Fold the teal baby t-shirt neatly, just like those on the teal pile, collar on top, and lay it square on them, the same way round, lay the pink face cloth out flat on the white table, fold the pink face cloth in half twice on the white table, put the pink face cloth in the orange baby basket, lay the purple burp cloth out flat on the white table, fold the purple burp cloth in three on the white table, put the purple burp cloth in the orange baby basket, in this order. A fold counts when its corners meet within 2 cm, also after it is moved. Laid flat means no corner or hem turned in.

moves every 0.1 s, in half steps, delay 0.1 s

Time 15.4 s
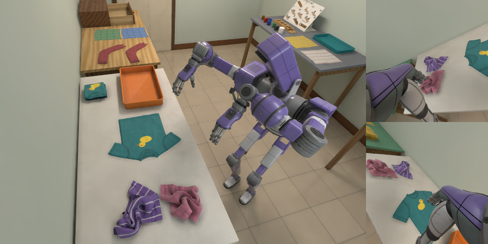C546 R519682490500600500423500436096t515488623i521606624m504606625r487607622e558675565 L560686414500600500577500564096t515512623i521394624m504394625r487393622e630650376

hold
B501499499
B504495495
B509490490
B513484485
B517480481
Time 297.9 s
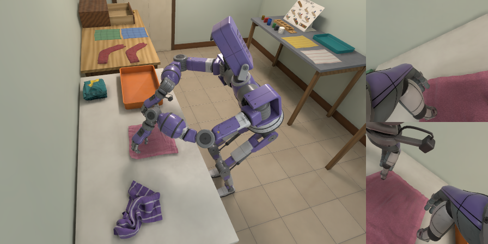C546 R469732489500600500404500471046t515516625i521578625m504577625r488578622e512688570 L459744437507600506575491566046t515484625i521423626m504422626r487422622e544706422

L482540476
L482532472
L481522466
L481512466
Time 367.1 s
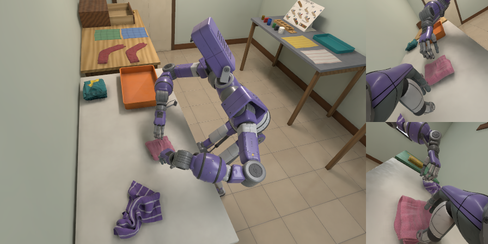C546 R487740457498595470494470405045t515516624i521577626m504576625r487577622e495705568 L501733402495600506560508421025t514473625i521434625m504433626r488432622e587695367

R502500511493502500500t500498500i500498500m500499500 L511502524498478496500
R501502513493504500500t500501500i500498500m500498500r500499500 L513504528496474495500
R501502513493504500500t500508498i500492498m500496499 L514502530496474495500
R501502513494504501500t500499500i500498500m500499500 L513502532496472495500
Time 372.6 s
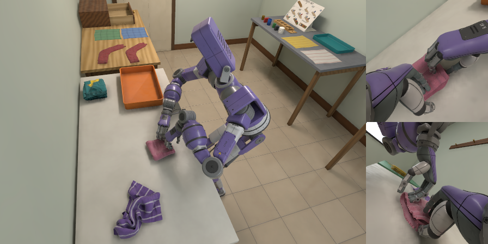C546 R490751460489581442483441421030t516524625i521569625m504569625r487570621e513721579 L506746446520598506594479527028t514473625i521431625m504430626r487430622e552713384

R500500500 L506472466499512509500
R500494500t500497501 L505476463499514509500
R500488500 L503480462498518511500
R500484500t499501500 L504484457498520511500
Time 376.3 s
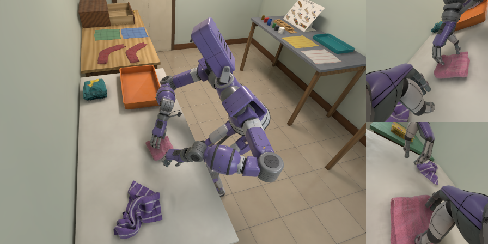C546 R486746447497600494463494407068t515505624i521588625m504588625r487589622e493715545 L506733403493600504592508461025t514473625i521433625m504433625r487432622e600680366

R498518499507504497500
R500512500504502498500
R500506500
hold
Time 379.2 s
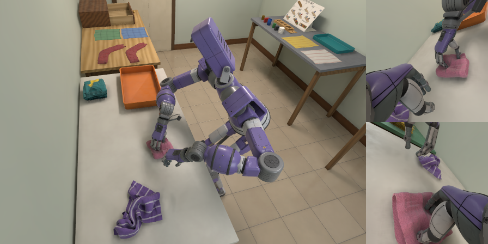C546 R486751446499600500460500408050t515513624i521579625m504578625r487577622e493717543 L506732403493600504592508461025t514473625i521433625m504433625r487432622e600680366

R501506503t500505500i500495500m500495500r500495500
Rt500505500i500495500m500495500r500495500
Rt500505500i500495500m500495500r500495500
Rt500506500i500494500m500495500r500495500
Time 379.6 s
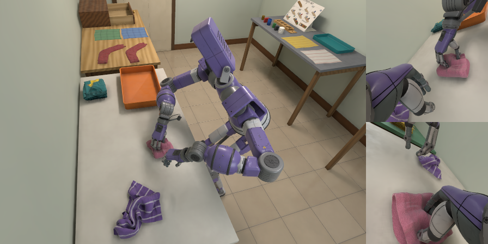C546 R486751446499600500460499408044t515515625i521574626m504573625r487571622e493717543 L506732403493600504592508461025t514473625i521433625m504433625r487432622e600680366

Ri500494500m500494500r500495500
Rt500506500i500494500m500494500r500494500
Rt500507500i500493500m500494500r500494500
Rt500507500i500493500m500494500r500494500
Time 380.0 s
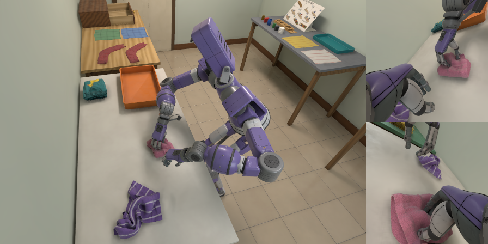C546 R486751446499600500460499408036t515517625i521569626m504568626r487565622e493717543 L506732403493600504592508461025t514473625i521433625m504433625r487432622e600680366

Rt500508499i500492499m500494499r500494500
Rt500508499i500492499m500493499r500494499
Rt500509499i500492499m500494499r500493499
Rm500494500r500494499
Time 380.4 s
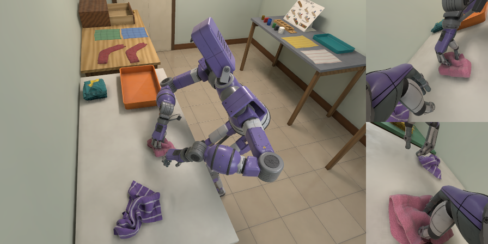C546 R486751446499600500460499408026t514522625i521562626m504562625r487558622e493717543 L506732403493600504592508461025t514473625i521433625m504433625r487432622e600680366

Rt501502500i500493500m500495500r500494500
Ri500493500m501494500r501494500
R500506500i500492499m501493499r501494500
Ri500490498m500493499r501495499
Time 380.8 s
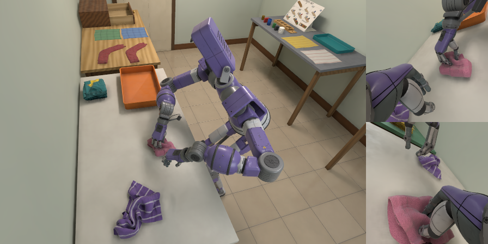C546 R486751446499600500460499408020t515522625i521558627m504558626r487552622e493717543 L506732403493600504592508461025t514473625i521433625m504433625r487432622e600680366

Ri500491498m500493499r500496499
Rm500493499
Rt500504499m500493499
Rt501520496i498491497m501495497
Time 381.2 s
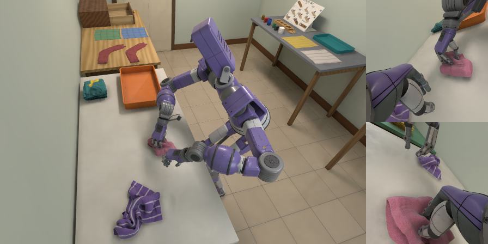C546 R486751446499600500460499408016t515520625i522551626m504553627r487548622e493717543 L506732403493600504592508461025t514473625i521433625m504433625r487432622e600680366

Rt503533491i498484493m501492495
R501504503t504542484i497479489m501489493
Ri499479490
R499506502t505538485
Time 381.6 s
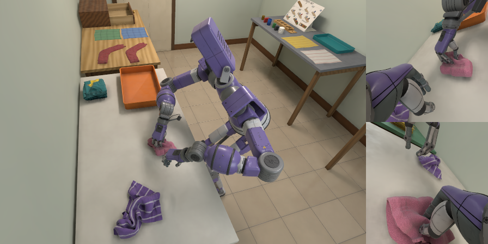C546 R486751446500600500460500408009t514526625i518549625m504551626r487548622e493717543 L506732403493600504592508461025t514473625i521433625m504433625r487432622e600680366

Rt505538485i498479489
Rm503488495
Rt505539484
R500504500m501487494
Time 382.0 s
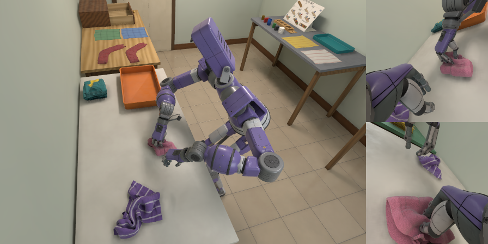C546 R486751446499600500460500408007t515527625i521549625m504551626r487548622e493717543 L506732403493600504592508461025t514473625i521433625m504433625r487432622e600680366

hold
hold
hold
hold
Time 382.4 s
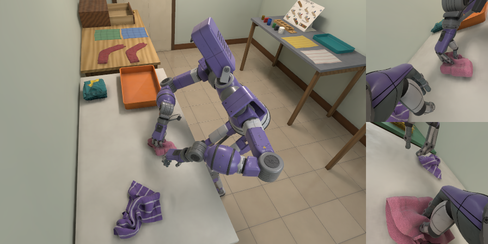C546 R486751446499600500460500408007t514527625i521549625m505550626r487548622e493717543 L506732403493600504592508461025t514473625i521433625m504433625r487432622e600680366

R500498500
R500494500
R500492500
R500490500
R500486500
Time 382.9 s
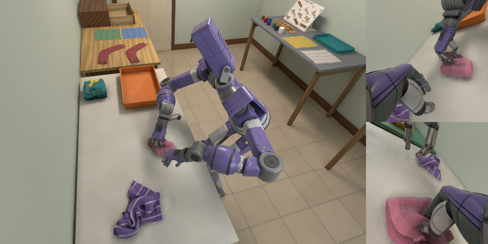C546 R486750446500600500460500408007t514527625i521548625m505550626r487548622e493716543 L506732403493600504592508461025t514473625i521433625m504433625r487432622e600680366

R500484500
R500484500
R500484500
R500484500501502498500
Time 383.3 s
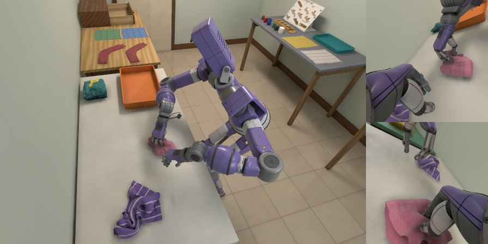C546 R486747447500600500460500408007t514527625i521548625m505550626r487548622e492715542 L506732403493600504592508461025t514473625i521433625m504433625r487432622e600680366

R500484500
R500484500
R500484500
R500486500
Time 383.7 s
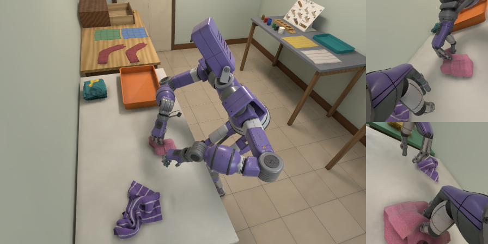C546 R486744447500600500459500409007t514527625i521548625m505550626r487548622e492714542 L506732403493600504592508461025t514473625i521433625m504433625r487432622e600680366

R500488500
R500490500
hold
R500496500
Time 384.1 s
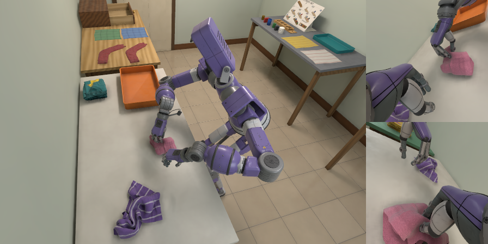C546 R486742447500600500459501409007t514527625i521548625m505550626r487548622e491713541 L506732403493600504592508461025t514473625i521433625m504433625r487432622e600680366

hold
hold
hold
R498502499
R498506499
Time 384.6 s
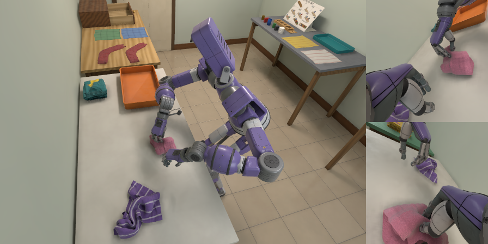C546 R486741447500600500459500409007t514527625i521548625m505550626r487548622e491712541 L506732403493600504592508461025t514473625i521433625m504433625r487432622e600680366

R499508497
R499510497
R498512496
R498514496
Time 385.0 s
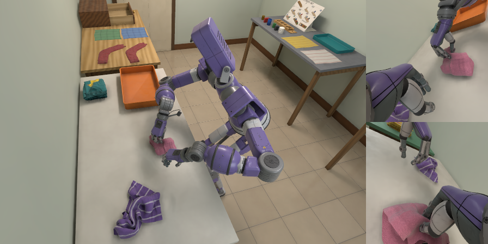C546 R486743446500600501459501409007t514527625i521548625m505550626r487548622e491713541 L506732403493600504592508461025t514473625i521433625m504433625r487432622e600680366

R499516494
R501516496
R501516496
R498514496
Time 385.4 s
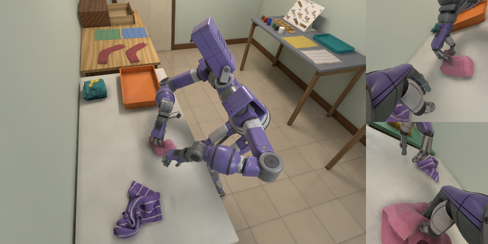C546 R486746445500600501459501409007t514527625i521548625m505550626r487548622e492714540 L506732403493600504592508461025t514473625i521433625m504433625r487432622e600680366

R496514495497500501500
R498514496
R499516497
R499512497
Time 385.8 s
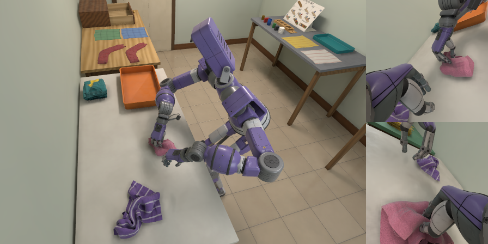C546 R485749444500600499459499409007t514527625i521548625m505550626r487548622e493716540 L506732403493600504592508461025t514473625i521433625m504433625r487432622e600680366

R498510496
R497508498
hold
hold
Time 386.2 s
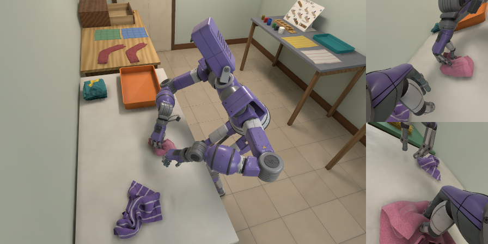C546 R485750444500600499460499409007t514527625i521548625m505550626r487548622e493717540 L506732403493600504592508461025t514473625i521433625m504433625r487432622e600680366

hold
hold
hold
R500502500
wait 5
Rt504534487i498484492m500492495r500503501
Rt502513497i500506501m499510500r499516502
Rt501487500i500530502m499527501r499532502
Rt501477500i500536500m500535499r500536499
Rt501473499i499530498m500530498r502529497
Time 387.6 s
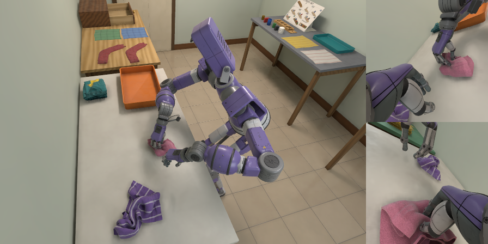C546 R485750444500600499460499409016t514528624i521558627m504561626r486562624e493717540 L506732403493600504592508461025t514473625i521433625m504433625r487432622e600680366

Rt501478498i499525495m500522496r503518496
Rt500485498i500517496m500514497r502512497
Ri500512497
Rt499500501i500499501m500503501r500499500
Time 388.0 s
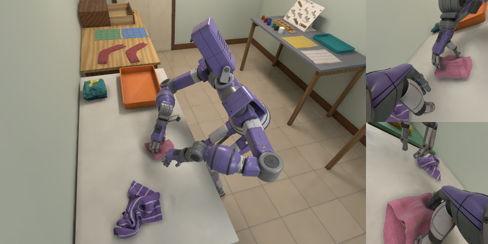C546 R485751444500600499459499409079t516499623i520593623m504594623r489593620e493717540 L506732403493600504592508461025t514473625i521433625m504433625r487432622e600680366

Rt500512502i500488503m500495502r499490502
Rt501522501i500482503m500490502r499489502
R499502502t501530499i500479501m500488501r499492501
Rt501525497i500484499m500490500r500495500
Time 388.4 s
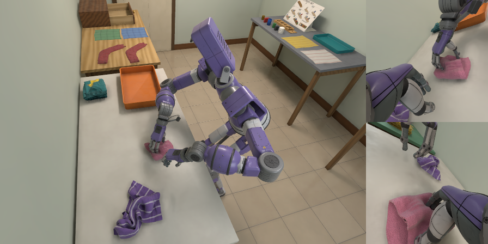C546 R485751444500600499459499409067t515507625i520586625m504592625r488587621e493717540 L506732403493600504592508461025t514473625i521433625m504433625r487432622e600680366

R500502500t500514498i500488499m500490500r500492500
Rt500504499i500492499m500490500r500487500
R500502500t500498501m500492500r500488500
Rt500497501m500494500r500490500
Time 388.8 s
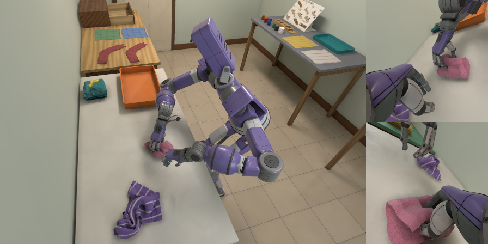C546 R485751444500600499459499409031t516529623i520570625m504579625r488577621e493717540 L506732403493600504592508461025t514473625i521433625m504433625r487432622e600680366

R500504500t499497501r500494500
Ri501499500m500497500r500496500
Rt499498500i501499501r500497500
Rr500497500
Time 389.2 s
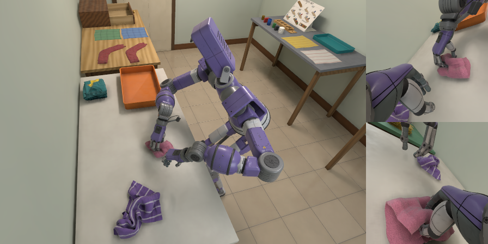C546 R485751444500600499459499409030t516525624i521567625m504574625r488567622e493717540 L506732403493600504592508461025t514473625i521433625m504433625r487432622e600680366

Rt500498500
hold
hold
hold
Rt499499500
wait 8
R500496500
R500494500503498499500
R500490500
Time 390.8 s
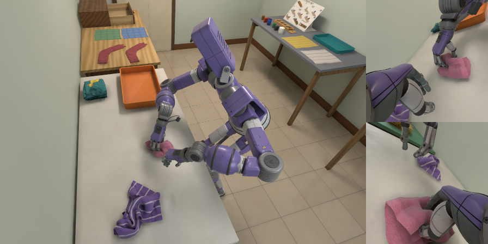C546 R485751444500600499459499409032t515523624i521567625m504573625r488565622e493717540 L506732403493600504592508461025t514473625i521433625m504433625r487432622e600680366

R500488500
R500484500
R500482500
R500482500
